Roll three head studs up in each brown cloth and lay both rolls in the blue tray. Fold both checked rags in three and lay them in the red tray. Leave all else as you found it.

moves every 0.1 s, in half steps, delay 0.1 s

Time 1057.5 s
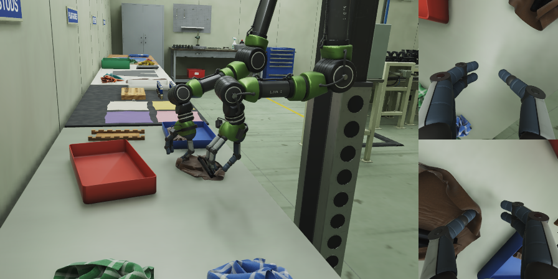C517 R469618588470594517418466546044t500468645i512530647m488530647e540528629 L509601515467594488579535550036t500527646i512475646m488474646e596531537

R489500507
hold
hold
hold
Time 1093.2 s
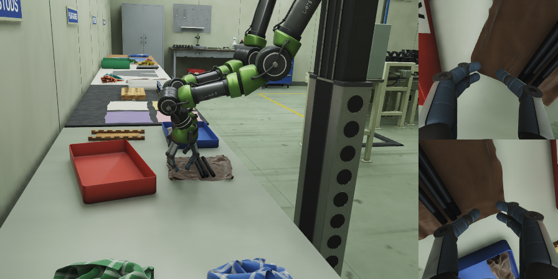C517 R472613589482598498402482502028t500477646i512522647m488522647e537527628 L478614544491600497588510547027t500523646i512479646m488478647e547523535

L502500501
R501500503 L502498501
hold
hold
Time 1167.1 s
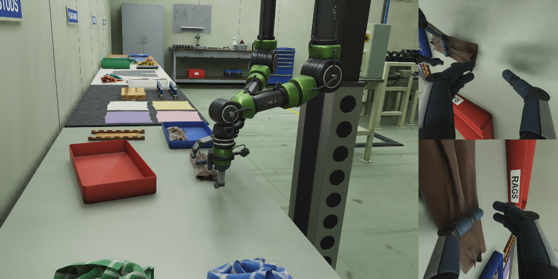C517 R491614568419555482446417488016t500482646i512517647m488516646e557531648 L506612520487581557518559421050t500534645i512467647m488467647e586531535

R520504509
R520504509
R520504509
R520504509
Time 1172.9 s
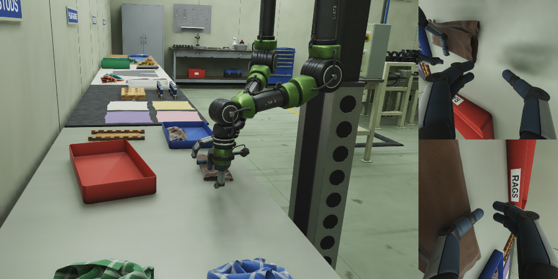C517 R492615569418555482446417488015t500483645i512517647m488516646e557531648 L506612520487581557518559421050t500534645i512467647m488467647e586531535

R520504509
R521504507t500496501
R520504509
R518504508t500495501
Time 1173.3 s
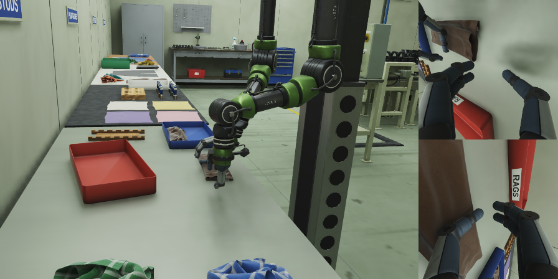C517 R494615569418555482447416488016t500483645i512517647m488516646e557531649 L506612520487581557518559421050t500534645i512467647m488467647e586531535

R520504509
R521504507
R522504509
R520504509
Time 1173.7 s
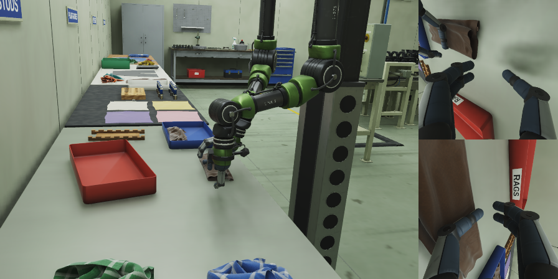C517 R497614570418555482447416488016t500483645i512517647m488516646e557530651 L506612520487581557518559421050t500534645i512467647m488467647e586531535

R520504509
R520504509
R518504508
R520504509
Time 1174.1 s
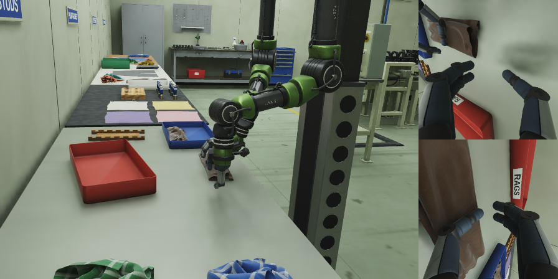C517 R500614571418555482447416488016t500483645i512517647m488516646e557530652 L506612520487581557518559421050t500534645i512467647m488467647e586531535

R520504509
R516504508
R513504506t500494502
hold
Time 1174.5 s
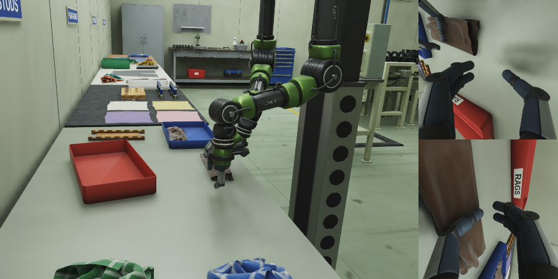C517 R502614571418554482447416488016t500483645i512517647m488516646e557530653 L506612520487581557518559421050t500534645i512467647m488467647e586531535

hold
hold
hold
R497504503
R491504503t500493501
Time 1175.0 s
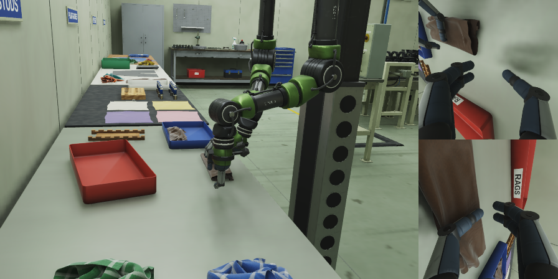C517 R503614571418554482447416488016t500483645i512517647m488516646e557530654 L506612520487581557518559421050t500534645i512467647m488467647e586531535

R485504501
R483504501
R481504500t500494502
R481504500
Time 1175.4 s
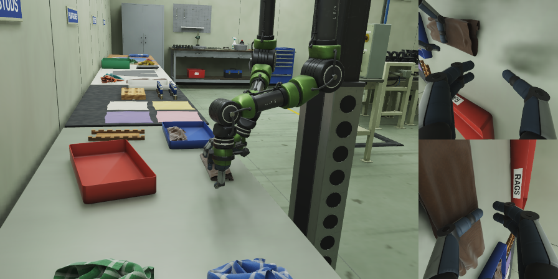C517 R501614571418555482447416488017t500482645i512517647m488516646e557530653 L506612521487581557518559421050t500534645i512467647m488467647e586531535

R482504498
R480504498
R480504498
R480504498t500496501
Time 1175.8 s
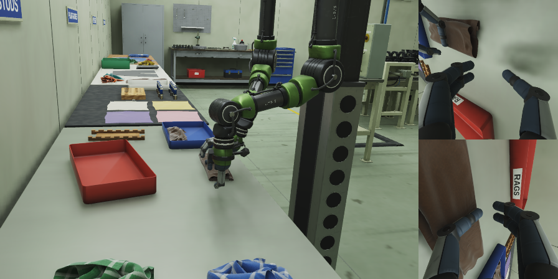C517 R498614570418555482446416488017t500481646i512517647m488516646e557530652 L506612521487581557518559421050t500534645i512467647m488467647e586531535

R480504498
R482502498
R481502500t500497500
R481504500
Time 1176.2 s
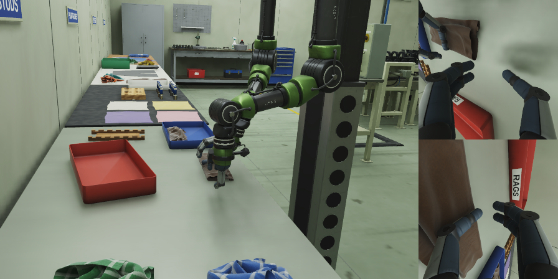C517 R495614570418555482446416488018t500481646i512517647m488516646e557531650 L506612520487581557518559421050t500534645i512467647m488467647e586531535

R481504500t500498500
R480504498
R480504498t500499500
R480504498
